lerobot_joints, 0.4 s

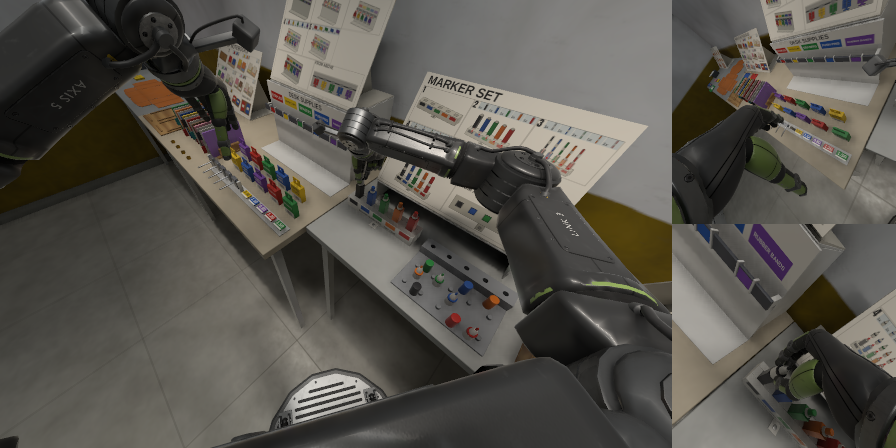R joints 84 31 -82 83 47 -93 88, 614 -208 111, 0 1 -100, 77 -64 0, 13, tips 14 33 124, 23 61 125, 6 60 125, -10 43 56, -22 42 51. L joints 100 28 -70 90 -114 96 -123, 555 99 300, 0 0 -100, -100 0 0, 96, tips 15 12 123, 21 -106 124, 4 -106 125, -13 -107 122, -28 -104 102. Torso joints 378. Base. Camera 100 -17 523, 64 -14 -76, -21 -98 0
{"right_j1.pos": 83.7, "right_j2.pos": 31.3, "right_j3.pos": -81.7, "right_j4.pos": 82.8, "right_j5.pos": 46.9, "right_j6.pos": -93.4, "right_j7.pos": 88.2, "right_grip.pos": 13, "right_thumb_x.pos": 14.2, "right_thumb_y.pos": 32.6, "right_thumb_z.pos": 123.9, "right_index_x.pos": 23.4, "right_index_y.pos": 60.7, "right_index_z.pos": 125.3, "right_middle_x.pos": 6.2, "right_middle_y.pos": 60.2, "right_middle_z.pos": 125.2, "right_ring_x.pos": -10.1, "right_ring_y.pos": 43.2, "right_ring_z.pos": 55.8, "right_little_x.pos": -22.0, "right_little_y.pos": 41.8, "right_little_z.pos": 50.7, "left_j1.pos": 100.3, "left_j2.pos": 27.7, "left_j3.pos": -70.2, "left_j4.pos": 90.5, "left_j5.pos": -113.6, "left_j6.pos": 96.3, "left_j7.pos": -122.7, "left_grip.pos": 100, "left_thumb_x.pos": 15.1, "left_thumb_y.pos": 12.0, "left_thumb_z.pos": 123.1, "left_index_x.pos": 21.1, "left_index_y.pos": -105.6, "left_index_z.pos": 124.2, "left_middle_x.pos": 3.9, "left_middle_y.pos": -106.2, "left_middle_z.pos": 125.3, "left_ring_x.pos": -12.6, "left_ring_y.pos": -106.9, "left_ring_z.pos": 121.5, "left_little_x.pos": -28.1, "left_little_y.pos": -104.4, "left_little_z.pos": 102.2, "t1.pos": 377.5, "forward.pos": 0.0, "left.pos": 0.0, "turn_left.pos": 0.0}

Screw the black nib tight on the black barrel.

{"right_j1.pos": 83.5, "right_j2.pos": 15.4, "right_j3.pos": -78.0, "right_j4.pos": 58.0, "right_j5.pos": 46.0, "right_j6.pos": -113.8, "right_j7.pos": 115.0, "right_grip.pos": 0, "right_thumb_x.pos": 14.2, "right_thumb_y.pos": 31.6, "right_thumb_z.pos": 123.9, "right_index_x.pos": 23.5, "right_index_y.pos": 61.7, "right_index_z.pos": 125.3, "right_middle_x.pos": 6.2, "right_middle_y.pos": 61.2, "right_middle_z.pos": 125.2, "right_ring_x.pos": -10.2, "right_ring_y.pos": 43.5, "right_ring_z.pos": 55.6, "right_little_x.pos": -21.7, "right_little_y.pos": 41.7, "right_little_z.pos": 50.7, "left_j1.pos": 100.2, "left_j2.pos": 27.8, "left_j3.pos": -70.2, "left_j4.pos": 90.7, "left_j5.pos": -113.6, "left_j6.pos": 96.3, "left_j7.pos": -122.6, "left_grip.pos": 100, "left_thumb_x.pos": 15.0, "left_thumb_y.pos": 12.0, "left_thumb_z.pos": 123.1, "left_index_x.pos": 21.1, "left_index_y.pos": -105.6, "left_index_z.pos": 124.2, "left_middle_x.pos": 4.0, "left_middle_y.pos": -106.2, "left_middle_z.pos": 125.3, "left_ring_x.pos": -12.6, "left_ring_y.pos": -106.9, "left_ring_z.pos": 121.5, "left_little_x.pos": -28.1, "left_little_y.pos": -104.4, "left_little_z.pos": 102.2, "t1.pos": 378.0, "forward.pos": 0.0, "left.pos": 0.0, "turn_left.pos": 0.0}
